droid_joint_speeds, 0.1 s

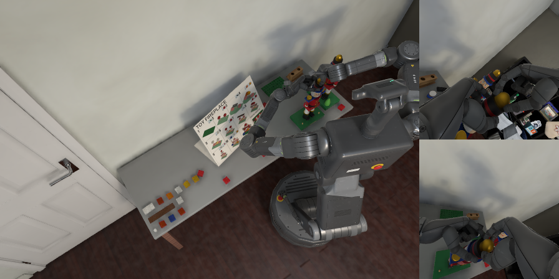R joints 101 17 -94 114 63 -97 108, 422 -5 366, 1 1 -100, 98 -22 1, 22, tips 14 27 124, 24 64 125, 6 65 125, -10 43 55, -22 42 51. L joints 29 36 -42 101 117 -34 18, 425 -1 327, -35 -94 -7, -94 35 0, 26, tips 14 -18 124, 15 -72 125, 6 -45 63, -10 -43 55, -22 -42 50. Torso joints 384. Base. Camera -483 598 1684, 46 0 -89, -15 -99 -8

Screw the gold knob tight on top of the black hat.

[0.00, 0.00, 0.00, 0.00, 0.00, 0.00, 0.00, 0.76, -0.013, -0.032, 0.005, 0.006, 0.022, 0.006, -0.001, 0.017, 0.006, 0.000, 0.000, 0.000, 0.000, 0.000, 0.000, 0.00, 0.00, 0.00, 0.00, 0.00, 0.00, 0.00, 0.89, 0.000, 0.000, 0.000, 0.000, 0.000, 0.000, 0.000, 0.000, 0.000, 0.000, 0.000, 0.000, 0.000, 0.000, 0.000, 0.000, 0.000, 0.000, 0.00]
